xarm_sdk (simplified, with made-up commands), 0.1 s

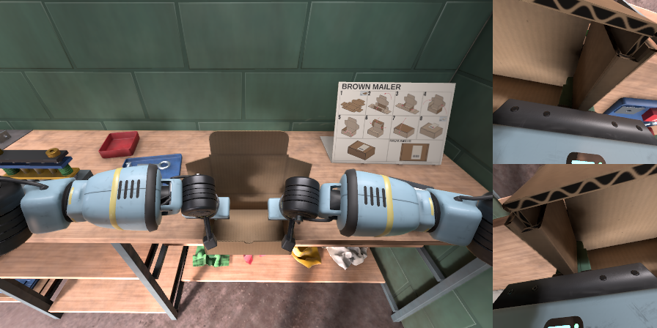R 538 -110 19, 44 -1 -90, 0 100 -1, 9. L 541 100 18, 43 2 -90, 0 100 2, 10. Base. Head 0 40. Camera 170 1 526, 77 0 -64, 0 -100 0
right.set_servo_cartesian([538.2, -110.0, 19.4, -179.4, 26.3, -179.7])
right.set_gripper_position(69)
left.set_servo_cartesian([541.0, 100.3, 18.5, 178.8, 25.6, 179.5])
left.set_gripper_position(74)
base.move(0.0, 0.0, 0.0)
head.move(0.1, 40.0)

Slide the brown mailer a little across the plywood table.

right.set_servo_cartesian([564.2, -109.9, 17.4, -179.0, 26.4, -179.5])
right.set_gripper_position(52)
left.set_servo_cartesian([566.8, 101.1, 16.3, 177.5, 26.7, 178.9])
left.set_gripper_position(50)
base.move(-0.1, -0.1, 0.0)
head.move(0.2, 40.0)
